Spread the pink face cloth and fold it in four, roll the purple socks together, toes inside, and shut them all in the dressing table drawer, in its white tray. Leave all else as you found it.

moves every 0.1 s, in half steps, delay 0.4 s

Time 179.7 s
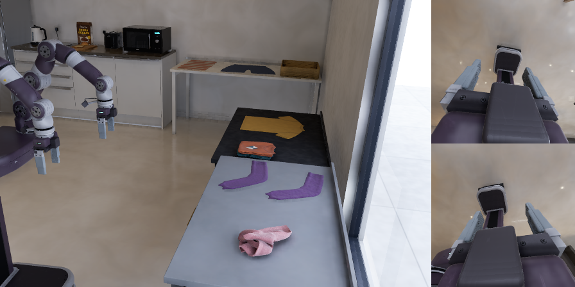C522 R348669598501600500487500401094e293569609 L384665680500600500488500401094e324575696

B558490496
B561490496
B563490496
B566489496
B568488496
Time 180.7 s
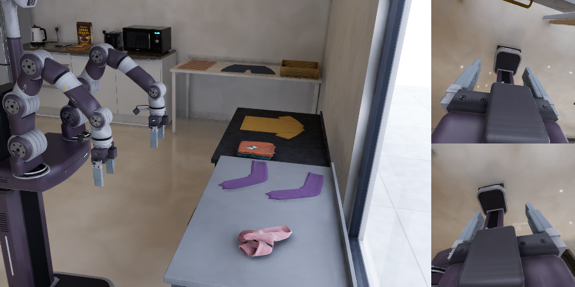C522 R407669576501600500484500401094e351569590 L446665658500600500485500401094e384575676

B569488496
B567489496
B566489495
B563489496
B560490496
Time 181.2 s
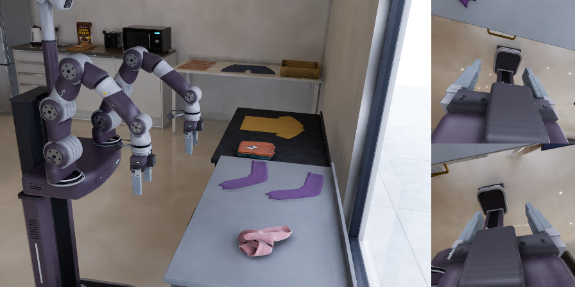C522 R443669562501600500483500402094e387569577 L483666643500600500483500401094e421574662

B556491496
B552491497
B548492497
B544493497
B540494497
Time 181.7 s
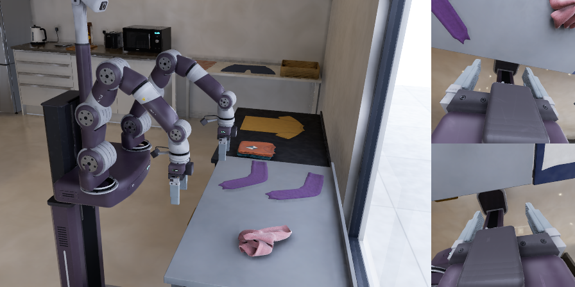C522 R475669549501600500481500402094e419569564 L516666629500600501482500402094e455574649

B535494498
B529495498
B524496499
B518497499
B512498499
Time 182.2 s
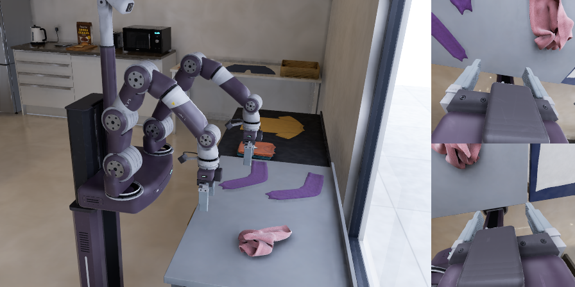C522 R498669539501600500480500402094e443569555 L540666619500600501480500402094e480574639

B506499499
hold
hold
hold
hold
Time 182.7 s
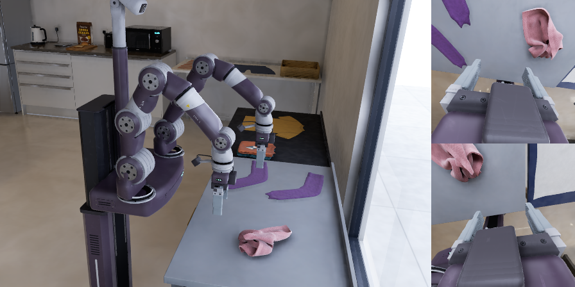C522 R507669535501600500479500402094e454569550 L550666615500600501480500402094e491574635

hold
R506508505500498500491 L505512494500508500491
R511518512500496500481 L509526486498518499483
R523532519500492500500 L521548476500532497500
R535544527500490500491 L530566468500544497491
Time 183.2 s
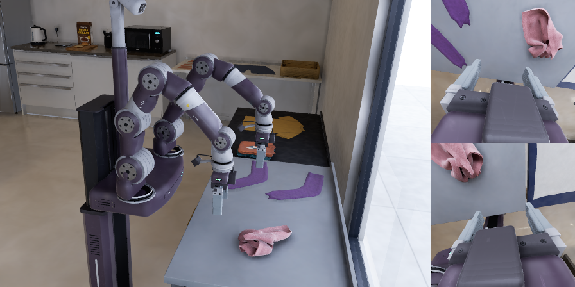C522 R507669535501600500479500402094e455569550 L550666615500600500480500402094e492574634

R542552530500488500500 L535576462500550497500
R544556532500486500490 L536580460500552494492
R543558533501486498500 L535584459500554494500
R541556535500488497491 L535582459500554494491
R541556535500488497500 L536580457500554494500
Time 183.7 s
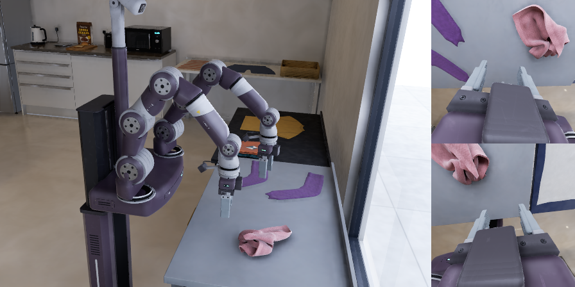C522 R514677540500600500486500401066e463572550 L555678609501600500454501411068e500580630

R543556533501486498495 L536582457500554494496
R542556530501486498500 L535580459501554496500
R539550528501488498500 L532572465502548494500
R528536523501492498500 L523554472500536494500
R516522516500494497500 L513534482498524496500
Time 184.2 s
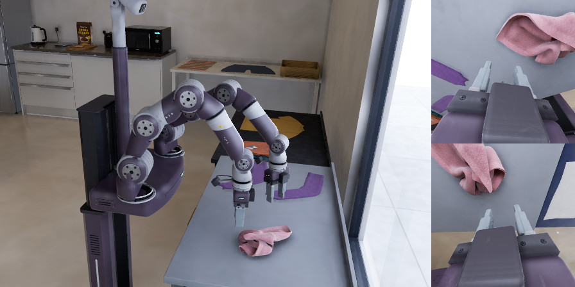C522 R526693549500600500498500400042e480582552 L566701597504600499417503444047e513597621

R506510508 L505514491500512497500
L501502498
R499498502500500500500
hold
hold
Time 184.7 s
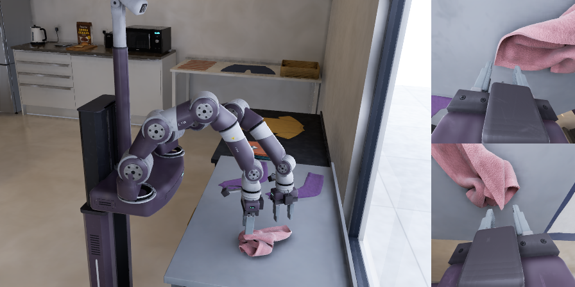C522 R534704554500600500507500400042e491592555 L573716590506600499403506476047e521613614

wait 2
R497496500 L497496500
L496496502
hold
R497498500
hold
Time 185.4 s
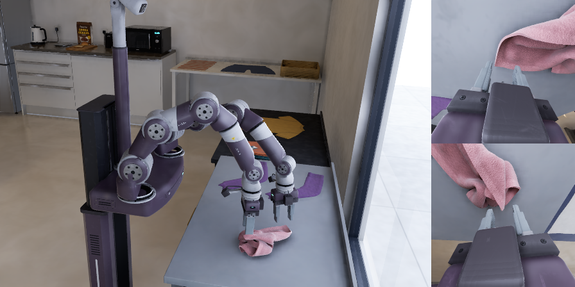C522 R534704555500600500507500400042e491592555 L573716590507600499403506476047e521614614

hold
R499508502500500500487 L501508498500500500487
R500518500500500500486 L504520498500500503486
R500530500 L507536498500500506500
R498538499 L510546498500500506500
R498538499 L506544500500500506500
R497534500 L502534501502500504500
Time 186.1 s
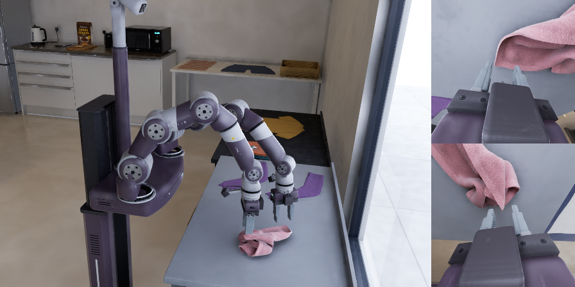C522 R534704555500600500507500400029e492593555 L573717590507600499403506476046e521615614

R497522500 L499522502500500503500
R497512500 L497518500
R502506501
L496518502502500501500
hold
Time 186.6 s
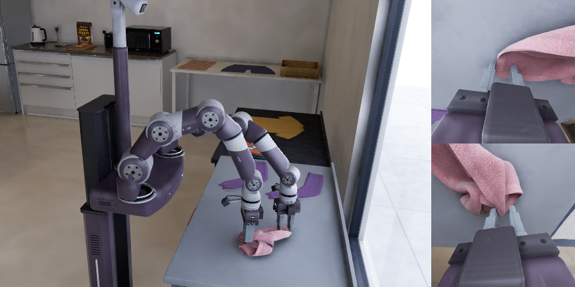C522 R534714554500600500507500400028e496599555 L575727589501600500403501476034e525626613

hold
hold
hold
R500500500
hold
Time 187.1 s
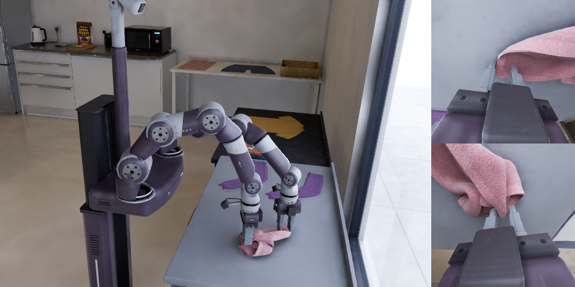C522 R534716554500600500507500400028e497601555 L575727589499600500403499476034e525628613

hold
R502498501
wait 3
R501498498500500500472 L497514500500500500490
R503496500 L499510502500500500490
L499506502500500497490
L499504502500500497490
L499504502500500500492
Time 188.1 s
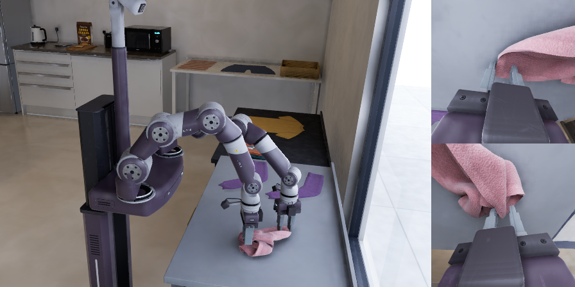C522 R534716554500600500507500400026e498601555 L575727589499600500403499476034e525628613

R497496500 L499500502500500500493
R501484498500500497500 L497488503500500497500
R504466498500500494500 L497470503500500494500
R513440498498498490500 L500440506498500487500
R521420494496494483500 L505416509497502482500
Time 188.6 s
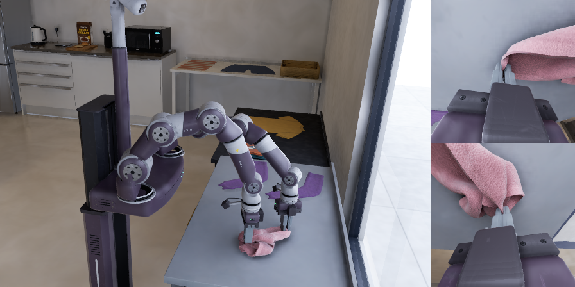C522 R535716554500600500507500400004e497601555 L575727589499600500403499476008e525628613

R532416490494486482500 L510408513497506479500
R540420489493474481500 L513410516498510480500
R547428487489462483500 L516416516500512482500
R550434484487456484500 L517420517499514483500
R550434484484454484500 L516420519500516482500
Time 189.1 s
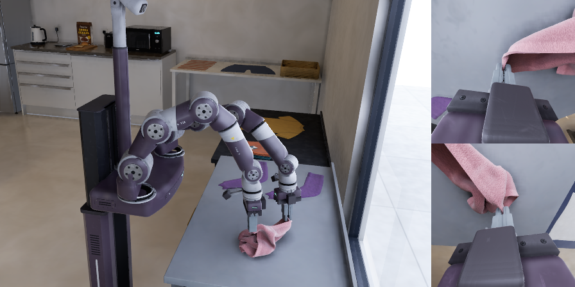C522 R539701553510599498510497401004e491592555 L577713591510599498403509477007e522615615

R548434486483452483500 L514418520501516480500
R548434486482452485500 L514418520503516481495
R548434486482454485500 L516420519501514483500
R548434486479454485500 L516420519503514481500
R548434486476454485500 L516420519503516481500
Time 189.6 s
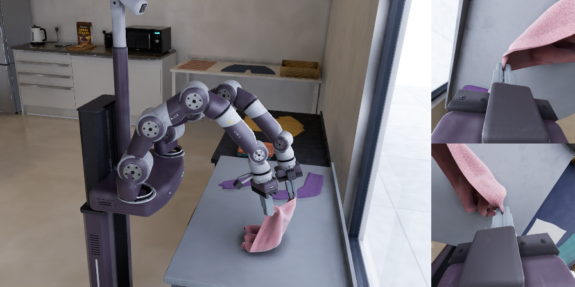C522 R552682549527596494545482412004e483584554 L581690595528596494404527490007e513597621

R548434486476456485500 L516418519503514481500
R550432484475456487500 L516418519504514480500
R546436486473458488500 L514424517504514480500
R542442488475462487500 L513430516504512483500
R532454490481472489500 L510444513503510487500
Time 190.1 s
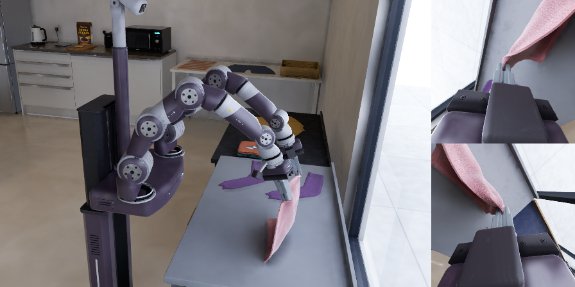C522 R566664545543590491573460445004e480581554 L586668600543590491410543504005e504585627

R518470494487482494500 L505462507502506491500
R508486496493492496500 L502480504
R503494500497498497500
L499498502501500498500
L497498500
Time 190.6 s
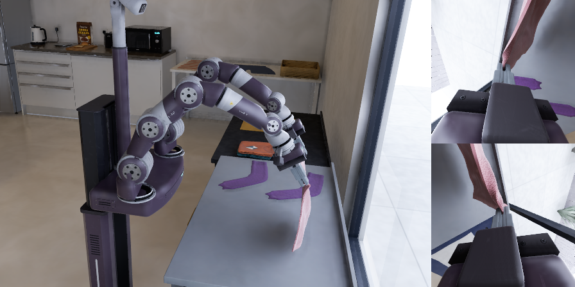C522 R577649542555583489581444481004e480580553 L590650604555583489419556515004e497578632

hold
hold
hold
R496498502
R494498500
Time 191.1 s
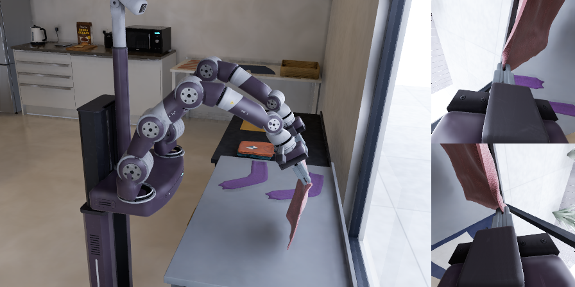C522 R578648542556582488580443484004e480580553 L590649605556582489419557516004e496577633

hold
hold
hold
hold
hold
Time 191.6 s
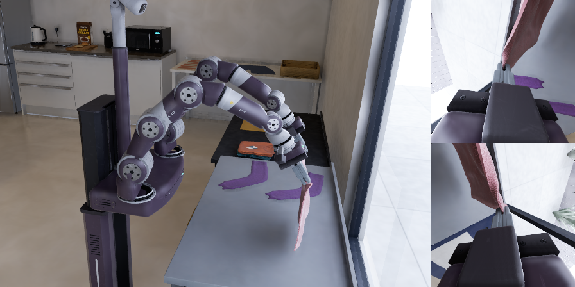C522 R577648542556582488580443484004e480579553 L590649605556582489419557516004e496577633

hold
hold
hold
hold
hold
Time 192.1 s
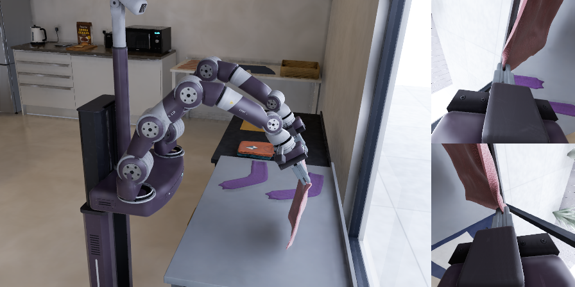C522 R577648542556582488580443484004e480579553 L590649605556582489419557516004e496577633

hold
hold
hold
hold
hold
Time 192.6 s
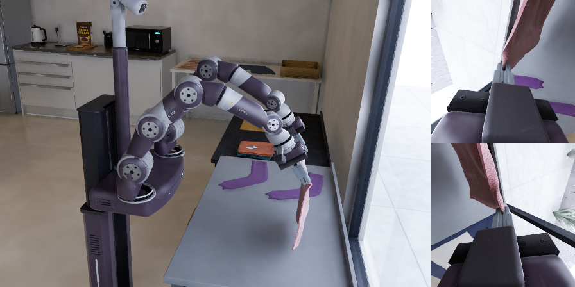C522 R577648542556582488580443484004e480579553 L590649605556582489419557516004e496577633

hold
hold
hold
hold
hold
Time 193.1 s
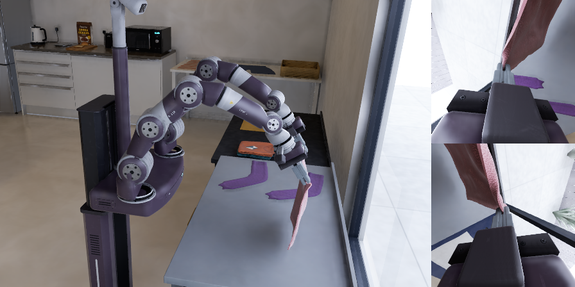C522 R577648542556582488580443484004e480579553 L590649605556582489419557516004e496577633

hold
hold
hold
hold
R487512502500498503500 L490512502
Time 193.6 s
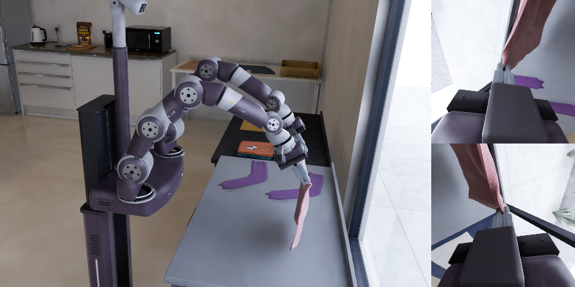C522 R577648542556582488580443484004e480579553 L590649605556582489419557516004e496577633

R478530505500498506500 L478530505502500504500
R461552509502500510500 L461552509502500510500
R446570512502500513500 L447570510502502513500
R434578513503500515500 L437580512503502515500
R427582515503500515500 L429584516504500517500
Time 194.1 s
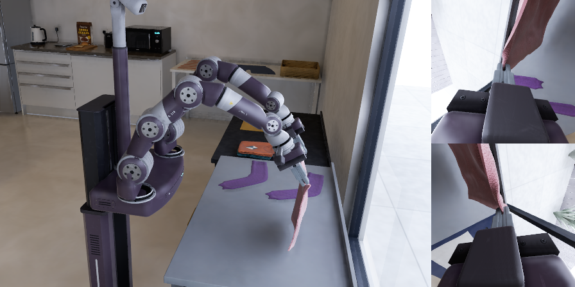C522 R576651542555583489581444484004e480579553 L589651605556582489419557516004e496577633

R425578515503500515500 L425580518503500515500
R421578517503500515500 L421576517503500515500
R418574517503500515500 L419574518506500515500
R418572517504500517500 L419574518506500515500
R418572517504498517500 L418574517503500515500e515512492
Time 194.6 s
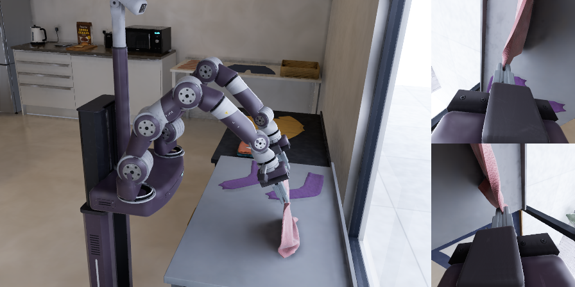C522 R560671545545589491587454482004e479580553 L573672608545589491413545518004e495578632

R416574519503500515500 L418576517503500515500e516516487
R418574517504500514500 L419576518503500515500e517524486
R416574519503500515500 L416576519503500515500
R416572519503500515500 L415574517504500514500
R415572517503500515500 L416574519504500514500
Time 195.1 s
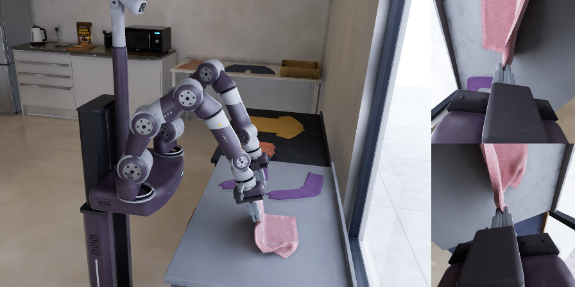C522 R539692549532595494593468482004e479582554 L551692612532595494407533519004e496580631

R418568517504500514500 L416570519503500515500
R422562515504500514500 L419566518503500515500
R430550515502500513500 L428552518504500514500
R437538512501500511500 L437538515504500511500
R453524510501500508500 L451526511501500508500
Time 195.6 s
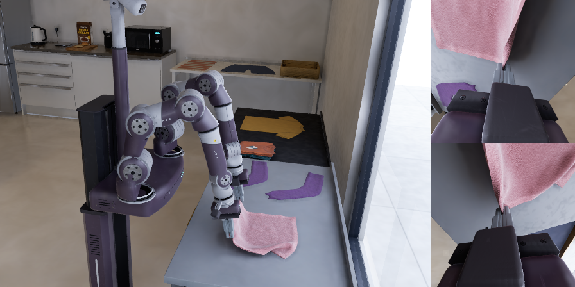C522 R517713554518598496596481481004e480591556 L529713617519598496404519519004e496590629

R468512507502500504518 L468514507500500506518
R482504503 L483506504
R492498501 L490498502
R497486500500500503500 L494486500500500503500
R500474500 L500474500
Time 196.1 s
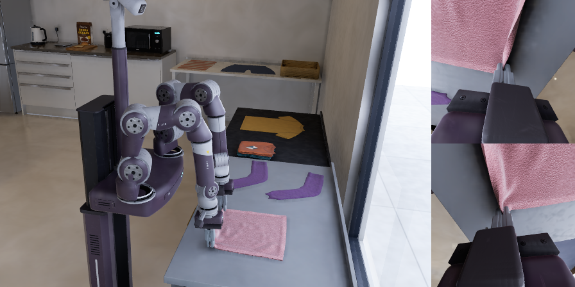C522 R501724557510600498598490480004e478600558 L514724620510600498402510520004e493599628

R508458499502500504500 L508460499502500504500
R515450497500500506504 L515450497500500506504
R522464495500500506500 L523462498
R526480493 L527480496500500503500
R526488493 L528486495
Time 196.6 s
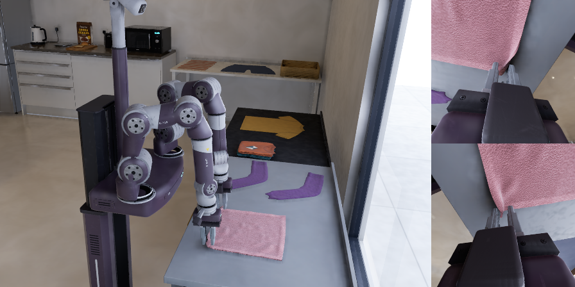C522 R500720557508600498598492480022e479597558 L512721620508600499402508520022e494597628

R525488492 L525488498502500501500
R525486492 L525488498
R542484488502500501503e513496490 L542484491500500503503e506498508
R569482483500500503505 L571478484500500503504
R584482481502500504500 L587472477496500505500
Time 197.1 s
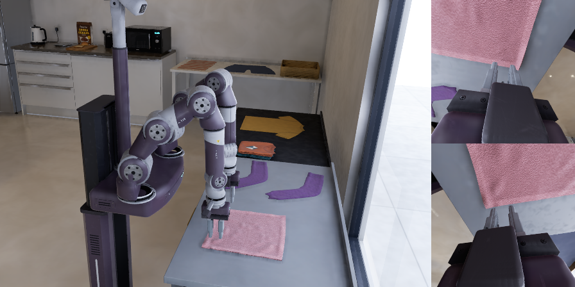C522 R507713556505600499598495480026e489588557 L519713619505600499402505520026e504587625

R589476478 L590470479497500503503
R587478477 L589478484
R589478475499500502503 L591476485502500501500
R585480477 L585478486
R582480480500500500500 L583478486499500502500
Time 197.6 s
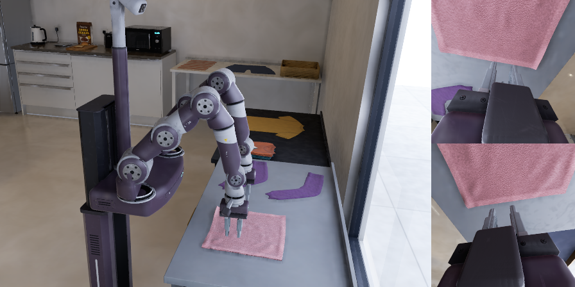C522 R523708551502600500598498480031e492588554 L536708616502600499402502520034e507587627

R565482484500500500500 L567482489
R546486489500500500500 L546486492500500500500
R524492494 L524492497
R507496498
hold
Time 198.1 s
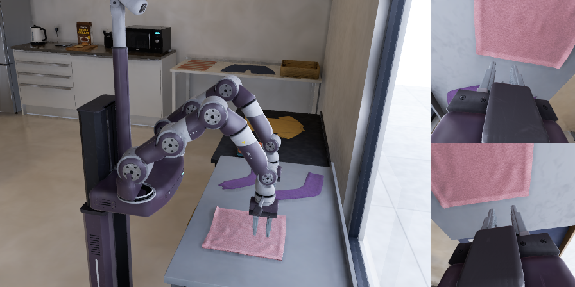C522 R547702546500600500598500480034e498595550 L560703613500600500402500520033e514594628

L497498500
hold
R503506500 L504506498
R510520501500500500497 L510518498
R523538501 L521538494
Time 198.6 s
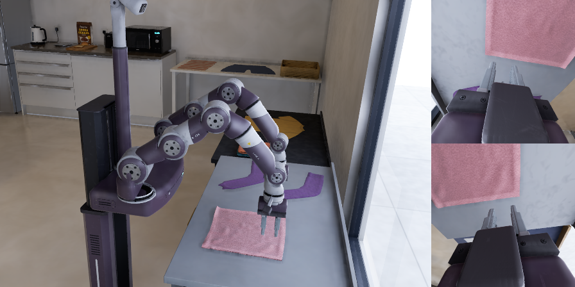C522 R552701544500600500598500480034e501598550 L565702612500600500402500520033e516597628

R536558504 L532558490
R539568504 L533568489
R531570503 L528570492
R519562503 L517562496
R507554501 L507552498
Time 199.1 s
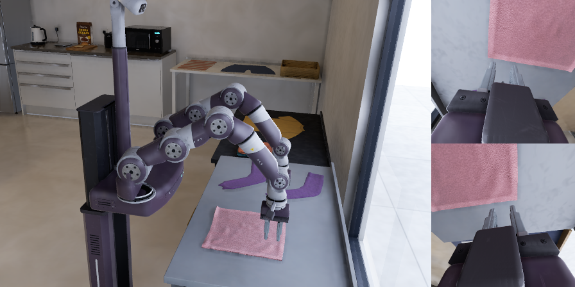C522 R556707545500600500598500480031e504603549 L569708611500600500402499520033e519601627

R500540500 L501540498
R497526500 L497528500
R497516500 L497514500
L499506502500500500497
hold
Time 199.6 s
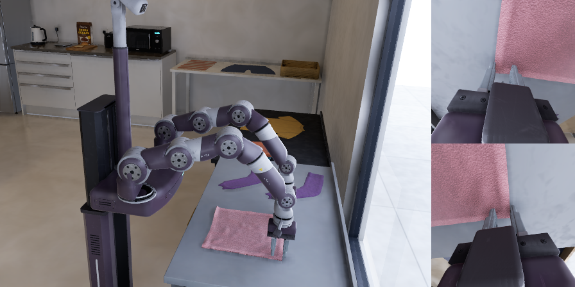C522 R562725545499600500598501480031e511619550 L575725609499600500402499520033e527617624

L500506500500500500490
L500506500
L500506500500500500509
hold
hold
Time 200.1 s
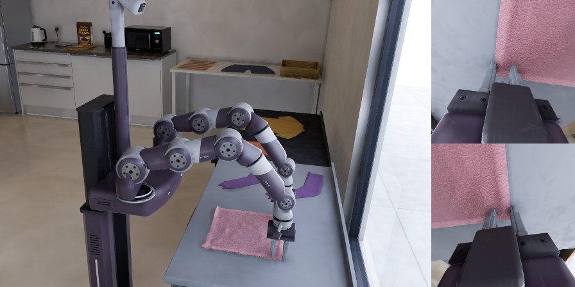C522 R562725545500600500598500480031e512621550 L574727609500600500402500520023e528620624

hold
R494512500500500500490 L497506500500500500490
R494508500500500500490 L496504502500500500490
R494506500500500500490 L496504502500500500490
R494504500500500500490 L496504502500500500490
R494504500500500500492 L496504502500500500490
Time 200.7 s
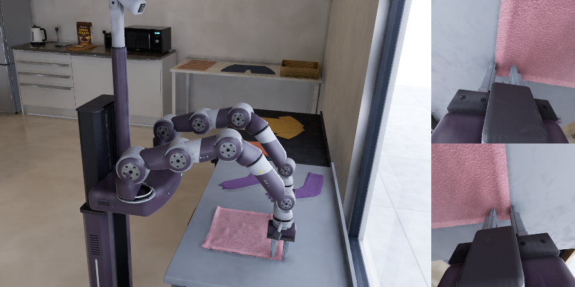C522 R562725545500600500598500480031e512622550 L575727609500600500402500520032e528620624

R494502500500500500494 L496502502500500500490
R489494501 L490494502
R482482503 L482482503500500500493
R468464507 L467464509500500500494
R454448511 L451448511
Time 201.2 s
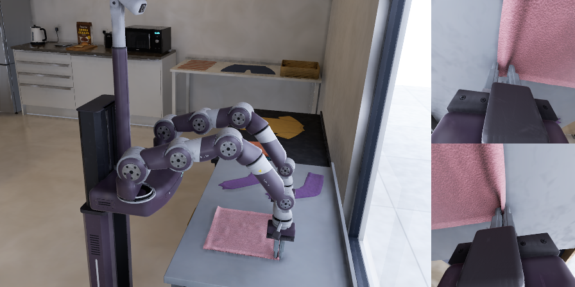C522 R562725545501600500598499481006e512620550 L574727609500600500402500520022e528620624

R444444510 L442444514
R444448510 L442448514
R455460510 L455462510502500501500
R471474507 L471476507
R487488502 L485488503
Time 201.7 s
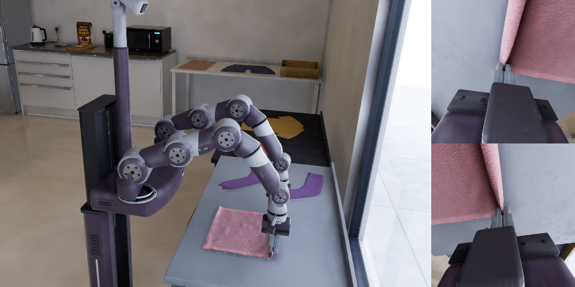C522 R556718547501600500598499480005e508611550 L568720611500600499402500520005e524610625

hold
hold
R497498500
R494496500 L496498502
R485492503499498502500 L486492504500498500500
